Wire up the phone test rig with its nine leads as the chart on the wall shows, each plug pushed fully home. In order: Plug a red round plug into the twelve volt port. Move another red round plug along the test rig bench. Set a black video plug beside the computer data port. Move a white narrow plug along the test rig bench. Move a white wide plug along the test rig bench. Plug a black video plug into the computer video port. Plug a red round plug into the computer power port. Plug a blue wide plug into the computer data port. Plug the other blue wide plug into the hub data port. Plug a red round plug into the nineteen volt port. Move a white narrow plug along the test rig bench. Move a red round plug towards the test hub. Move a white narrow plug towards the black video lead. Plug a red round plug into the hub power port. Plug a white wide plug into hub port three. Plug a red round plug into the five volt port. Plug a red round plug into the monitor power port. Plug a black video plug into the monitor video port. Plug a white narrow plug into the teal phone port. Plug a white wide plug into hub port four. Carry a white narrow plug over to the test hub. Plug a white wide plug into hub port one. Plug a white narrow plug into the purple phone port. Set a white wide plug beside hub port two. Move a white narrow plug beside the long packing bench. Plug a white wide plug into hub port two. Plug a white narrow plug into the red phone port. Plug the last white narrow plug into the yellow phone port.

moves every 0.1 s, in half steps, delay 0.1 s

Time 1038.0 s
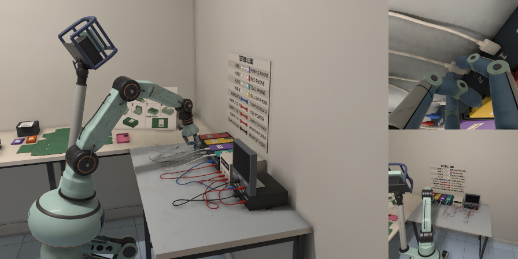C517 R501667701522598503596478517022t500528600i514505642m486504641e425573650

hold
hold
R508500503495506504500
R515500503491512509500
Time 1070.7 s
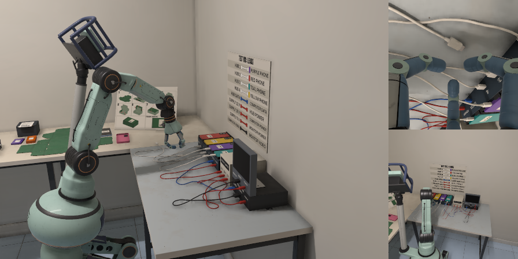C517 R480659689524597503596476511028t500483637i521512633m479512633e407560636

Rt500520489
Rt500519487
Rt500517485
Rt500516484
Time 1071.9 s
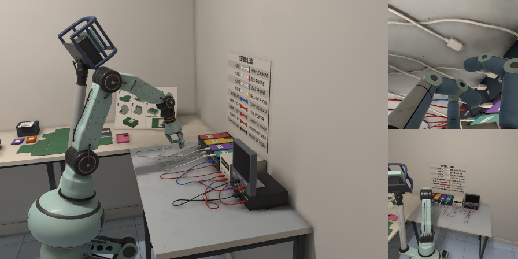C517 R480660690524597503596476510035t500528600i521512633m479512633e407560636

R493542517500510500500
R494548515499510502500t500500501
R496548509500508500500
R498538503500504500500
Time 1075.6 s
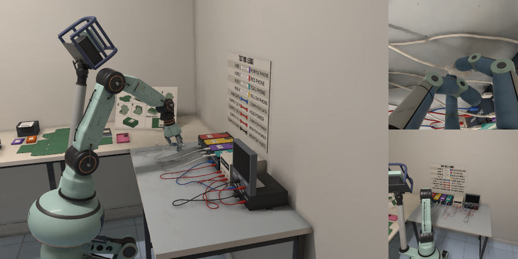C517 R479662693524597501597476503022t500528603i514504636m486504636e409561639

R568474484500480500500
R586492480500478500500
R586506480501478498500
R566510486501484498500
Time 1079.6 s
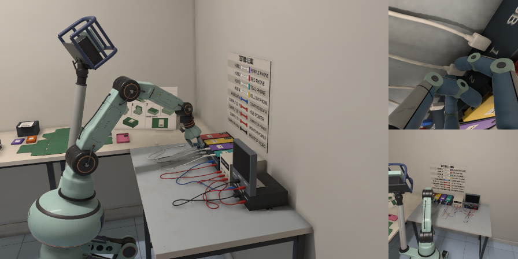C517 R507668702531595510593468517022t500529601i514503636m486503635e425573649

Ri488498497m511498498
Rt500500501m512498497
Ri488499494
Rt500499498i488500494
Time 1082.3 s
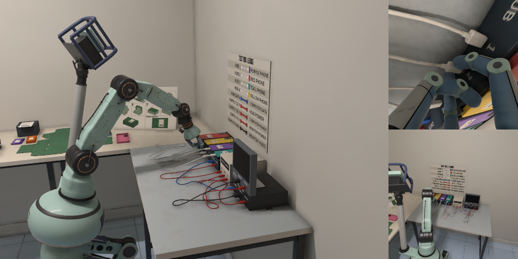C517 R508668702538592512590460516020t500528600i514500638m487500638e423571647

Ri506508500m492508501
Rt500500501i506509499m493510501
R500500500t500501502i511511504m489511504
Ri504505505m495505505
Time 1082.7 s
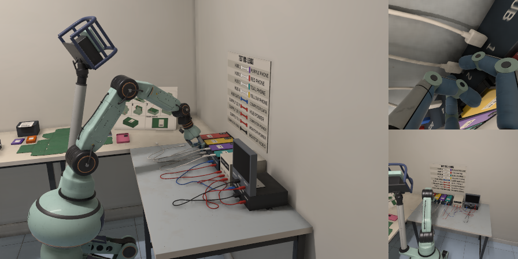C517 R508668702538592512590460516033t500528601i520508638m479510640e423571647

Ri498502504m499501504
Rt500500501i492500503m501499503
Ri491501502
Ri493502502
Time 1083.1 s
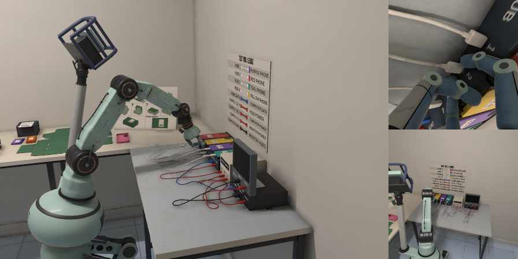C517 R508668702539592512590460516033t500528602i516509642m477512645e423571647

Ri500505504
Ri509507505
Ri515508504
Ri513505501
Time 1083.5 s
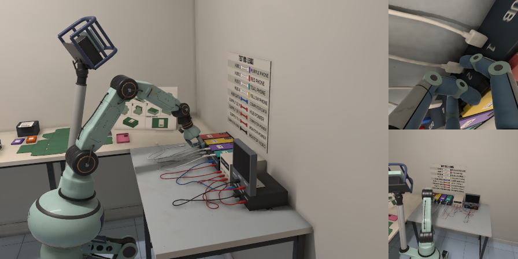C517 R508668702539592512590460516035t500528603i520510646m477511645e423571647

R496500499i509503498
R487500498498498499500i507505497
R475500494495496497500i504505497
R467500494495494497500i496500500m501500501
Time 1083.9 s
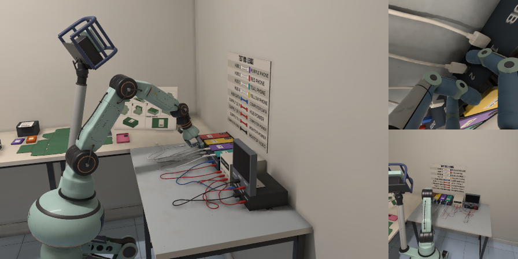C517 R505668701540591511589459518042t500528603i529514644m477511645e421569646

R472500495497494498500i493498502m502501501
R483500496497496498500i493497503
R492502497m501501501
R497500500
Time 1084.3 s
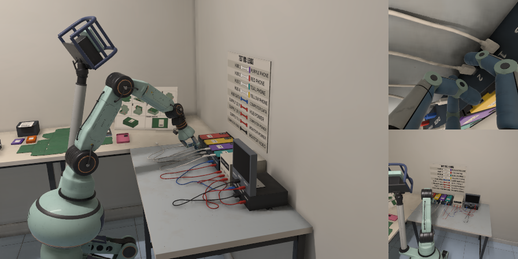C517 R501668700541591510588458522037t500528603i523513646m478512646e419567645

hold
Ri499500500
hold
R498502499
hold
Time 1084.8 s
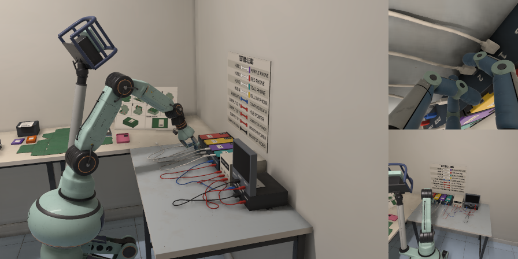C517 R501668700541591510588458522036t500528603i522512646m478513646e418567645

hold
R501500498
hold
hold
Ri491495500m509495500
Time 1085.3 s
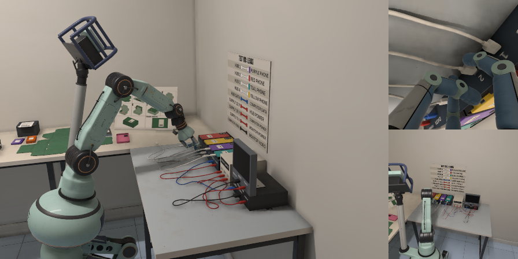C517 R501668700541591510588458522036t500528603i522512646m478513646e418567645

Ri492496501m508495501
Ri491495500m509495500
Ri489494498m511494498
Ri490494497m511494497
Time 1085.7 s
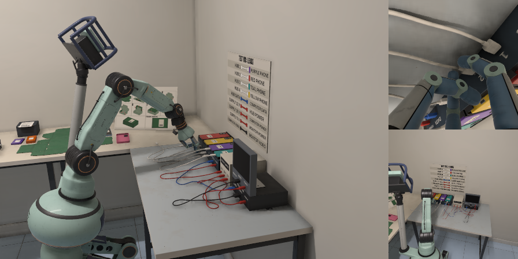C517 R501668700541591510588458522023t500528603i513507647m487508647e418567645

hold
hold
hold
Rt500500499
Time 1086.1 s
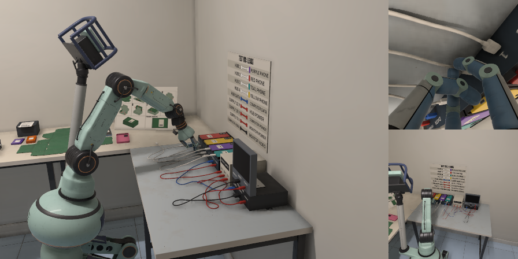C517 R501668700541591510588458522015t500528601i508504646m492504646e418567645

Rt500500498
Ri495498498
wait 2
R502500501t500500501
R506500502t500500502
R508498503
R510498503
R512498504
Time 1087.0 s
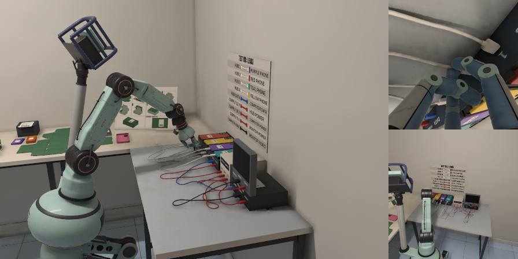C517 R502668701541591510588458522014t500528603i508501646m492502646e419568646

R512498504t500500498
R512498504
R512498504
R515498503
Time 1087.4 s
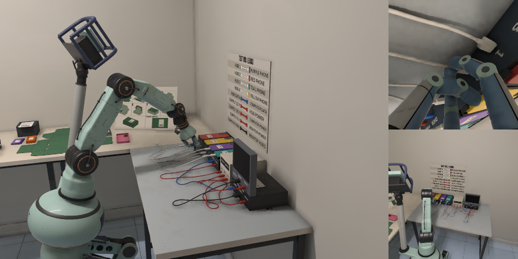C517 R503667701541591510588458522014t500528601i508498645m492498645e420569646

R515500503
R515500503t500500501
R517498504
R518498506i494511500m506510500
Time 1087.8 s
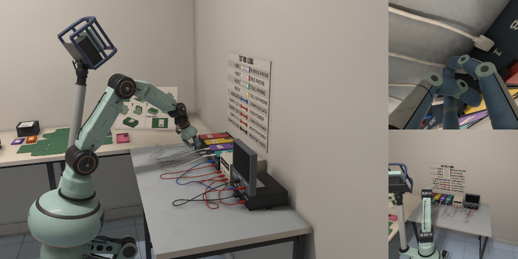C517 R505667701540591510588458522015t500528601i508495644m492496644e421569647

R515500503t500500501i493512500m508512499
R500502500500500500500i495513501
Rt500500498i495514501m507512500
Ri495513501m508512500
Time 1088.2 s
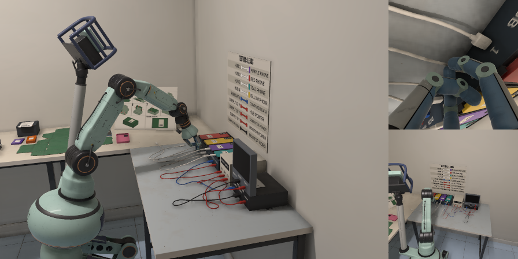C517 R505667701540591510588459522011t500528602i506499644m494500644e421569647

Ri493513500m509511499
Ri492512501m510510499
hold
Rt500500502i508504500m492504500
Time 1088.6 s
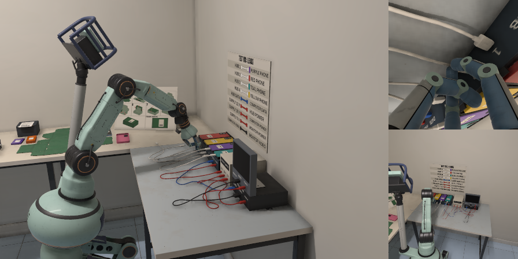C517 R504667701540591510588459522011t500528600i506501645m494501645e421569647

hold
Rt500500502
Ri506507499m494507499
Ri506511500m494511500
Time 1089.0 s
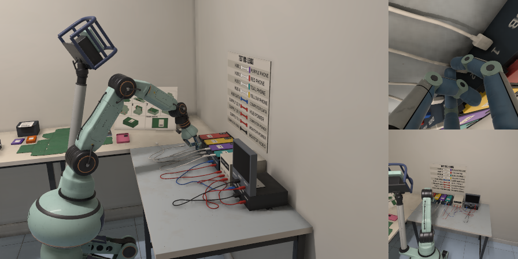C517 R505667701540591510588459522016t500528602i510499642m490500643e421569647

Rt500500498i506515502m494512501
Ri510521507m489512504
Ri510522506m495502503
Ri507509505m499496502
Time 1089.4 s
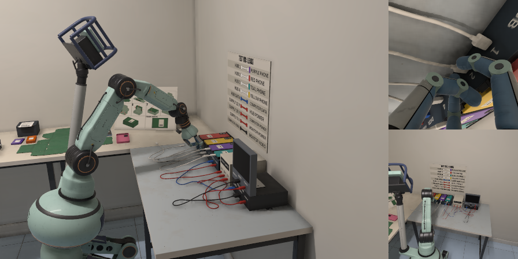C517 R506667702540591510588458522035t500528601i518515644m480515645e421569647

R500500500i501495502
Rt500500501i497490501m503497501
Ri496491499
Rt500500502m501500500
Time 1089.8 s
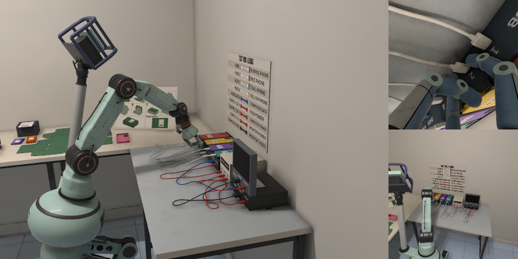C517 R506667702540591510588458522034t500528601i521514647m481510647e421569647

R498494499t500485516i499498487m500501487
R494476498t500457529i501501488m498502488
R483460507500498503500t500458525i501501489m498501489
R462452529495494514500t500467515
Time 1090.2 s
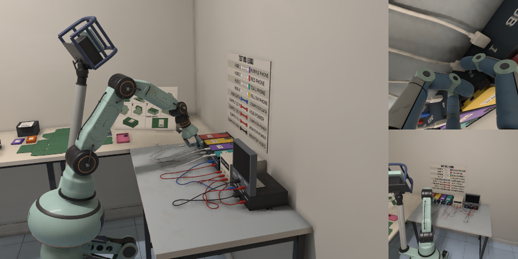C517 R505664701540591510588459522013t500502624i518511636m482510636e419568646

R447458553493490524500t500484505
R441480573491488533500t500493502
R439500582488486538500
R440508585488486538500
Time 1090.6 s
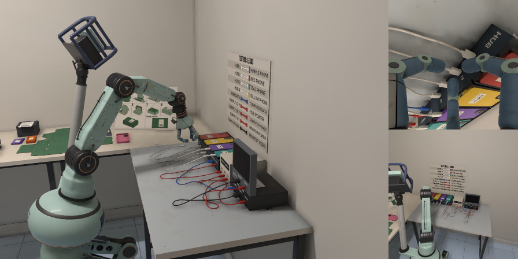C517 R493657713522597507592477530028t500478633i519511633m481511633e421572653

R445508577490488532500
R458506559492490521500
R473506537495494514500
R486502517
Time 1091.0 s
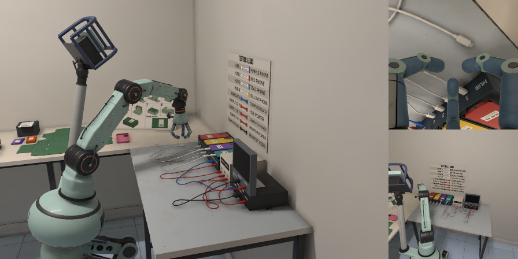C517 R482658728502600501592498539028t500478633i519511633m481511633e425580664

hold
R500500500
hold
Rt500511503
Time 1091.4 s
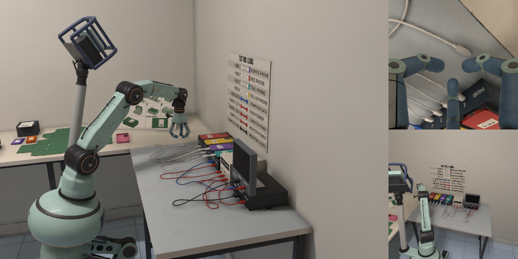C517 R481659729500600500592500539028t500478633i519511633m481511633e425581664

Rt500511505
Rt500517496
Rt500521487
Rt500521486
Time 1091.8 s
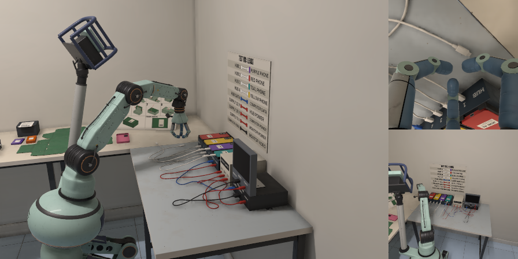C517 R481659729500600500592500539015t500498630i519511633m481511633e425581664

Rt500519484
Rt500517483
Rt500515482
Rt500512486
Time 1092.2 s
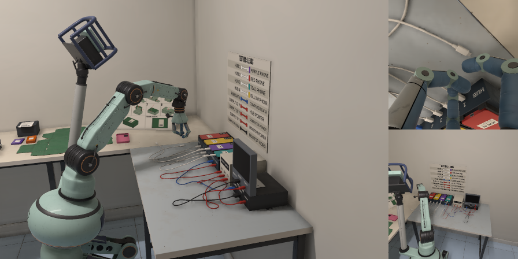C517 R481659729500600500592500539027t500521609i519511633m481511633e425581664

hold
hold
R499510502
R498522506
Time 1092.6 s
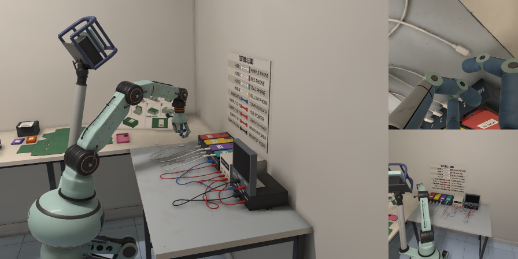C517 R481659729500600500592500539032t500528601i519511633m481511633e425581665

R496536509t500500501
R496544509
R496550509
R497548505
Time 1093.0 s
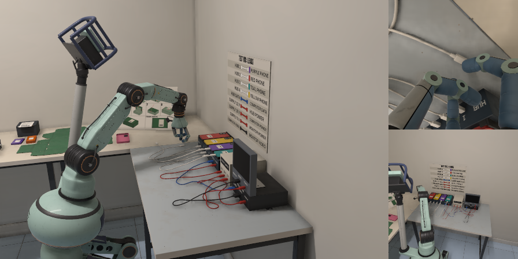C517 R480668731500600500592500539032t500528602i519511633m481511633e426584667

R498536503500502500500
R500524500
R500516500
R500510500
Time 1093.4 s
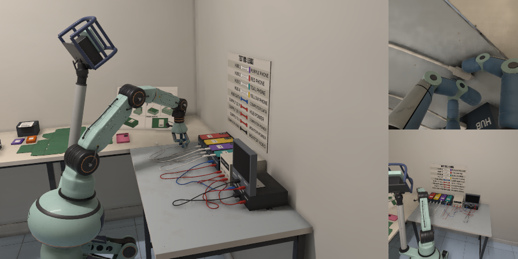C517 R480674731500600500592500539032t500528602i519511632m481510632e427585668

R500506500
hold
hold
R500502500m500501501
R498498499
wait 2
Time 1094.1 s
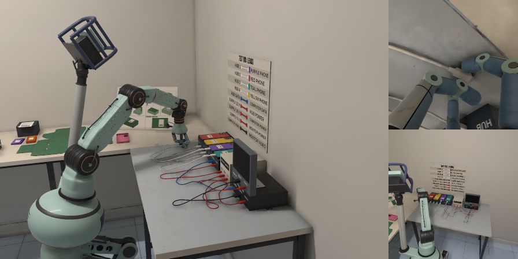C517 R480674731500600500592500539032t500528602i519511632m481511632e427585668

hold
Ri493496502m507495502
Ri491494498
Ri490494498m507496502
Ri489494495m511494494
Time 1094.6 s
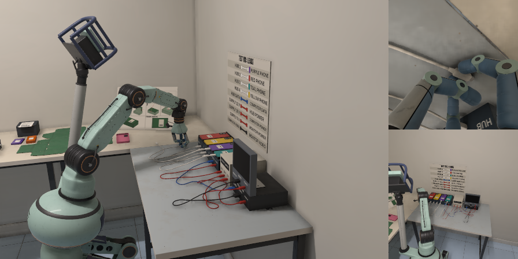C517 R480674731500600500592500539022t500528602i513506633m487507634e427585668

Ri488495494m513494491
hold
Rt500500499m511498493
Rm511499495
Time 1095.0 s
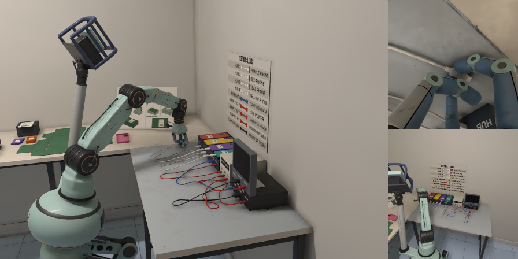C517 R480674731500600500592500539019t500528602i512503633m488503632e427585668

Rt500500501
Rt500500501m510499495
hold
hold
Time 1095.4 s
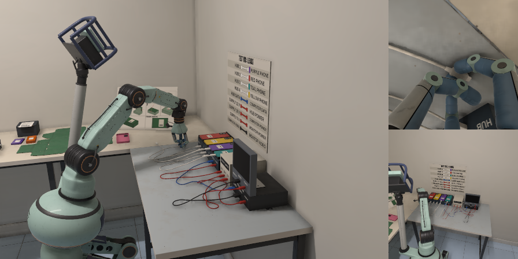C517 R480674731500600500592500539019t500528603i512503633m488503632e427585668

R502492501
R502482501
R500470500
R500464500
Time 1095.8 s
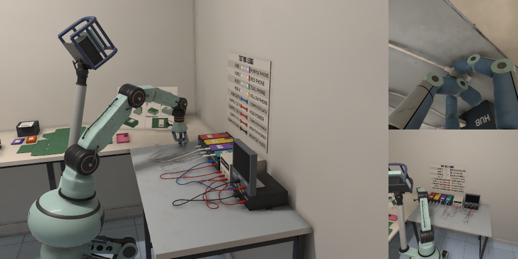C517 R480670731500600500592500539019t500528602i512503633m488503632e427584667

R500468500
R500478500
hold
R500498500
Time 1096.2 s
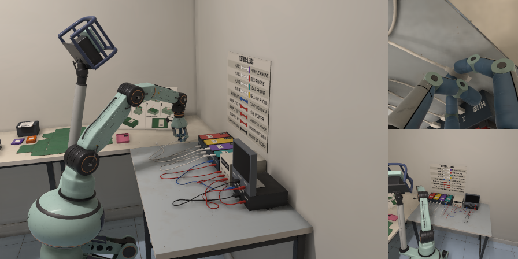C517 R480665731500600500592500539019t500528602i512503633m488503632e426583667

hold
hold
R500484500
R502468497
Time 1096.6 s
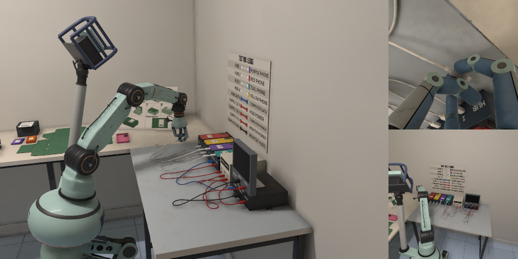C517 R480665731500600500592500539019t500528603i512503633m488503632e426583667

R513456478500502500500
R529456457500506500500
R537464441500508500500
R540472433500510500500
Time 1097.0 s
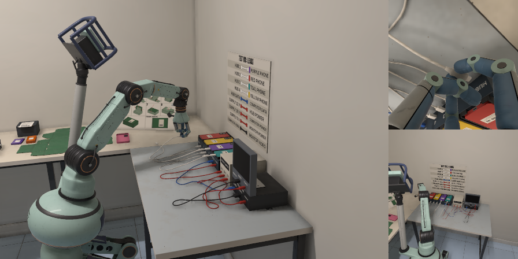C517 R485655723500600500594500535019t500528602i512503633m488503632e426579661

R543478433500510500500
R546480429498510499500
R544482431497510500500
R540484437499510502500
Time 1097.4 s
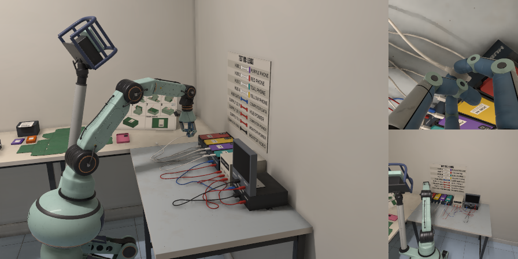C517 R494651708500600500596500528019t500528603i512503633m488503632e428577654

R530488450
R520492468498504499500
R510494483
hold
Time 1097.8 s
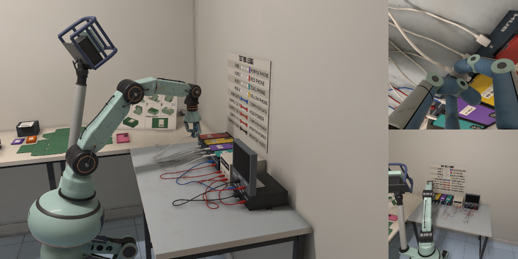C517 R499649700500600500597500524019t500528602i512503633m488503632e429576651

R500500500
hold
R500500503
R498504513
R496510527
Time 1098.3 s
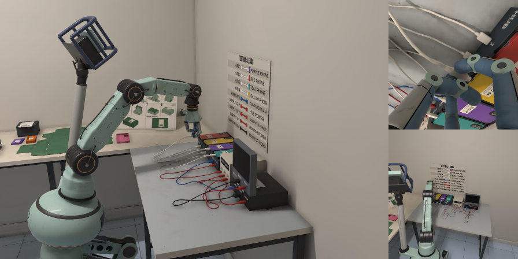C517 R499649701500600500597500524019t500528602i512503633m488503632e429577652

R494518543498500499500
R494524557498500496500
R493526561
R497528556500500497500
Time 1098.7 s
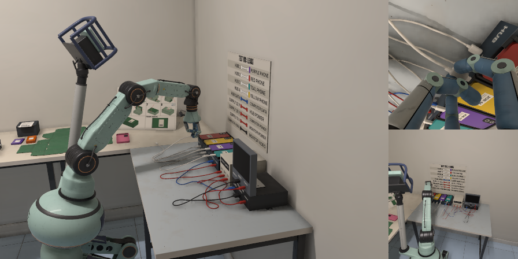C517 R498653711501600498597499524019t500528602i512503633m488503632e431582658

R503526537498500499500
R507524517
R508512503
R503504500501500498500
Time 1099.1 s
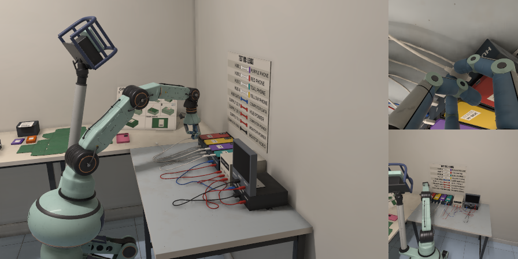C517 R499658717502600497597499524019t500528602i512503633m488503632e433586663

hold
hold
R503498500503500502500
R506498499508500503500
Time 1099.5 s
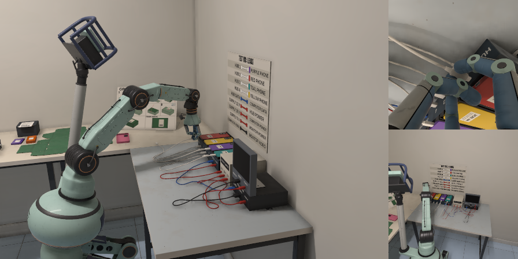C517 R499658717502600498597498525019t500528603i512503633m488503632e433586662

R507498500514500505500
R507498500519500508500
R507498497520500510500
R507498497519500508500
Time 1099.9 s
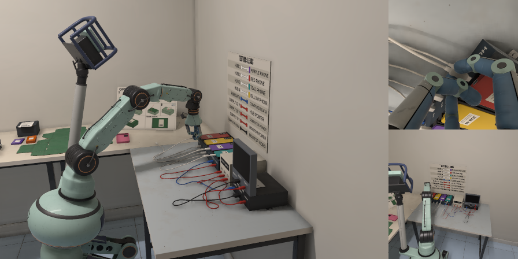C517 R500658718498600509597500524019t500528602i512503633m488503632e434585659

R506498499515500506500
R504500501511500505500
R506500499
R504500501
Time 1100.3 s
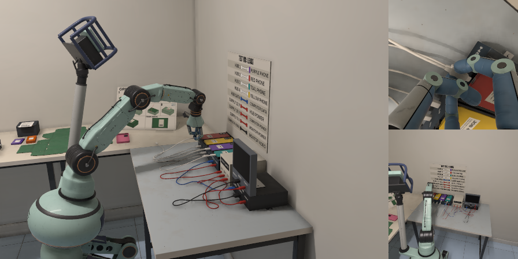C517 R501658718493598519597502525019t500528602i512503633m488503632e435585657

R502500501
hold
hold
R502500501500500497500
R503500502501500496500
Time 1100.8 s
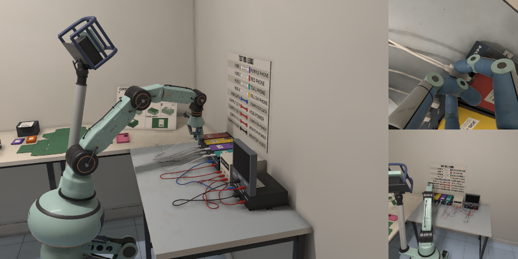C517 R502658718493598519597502525019t500528602i512503633m488503632e435585657

R506500502
R509500501501500498500
R509500501508500496500
R507500500516500492500
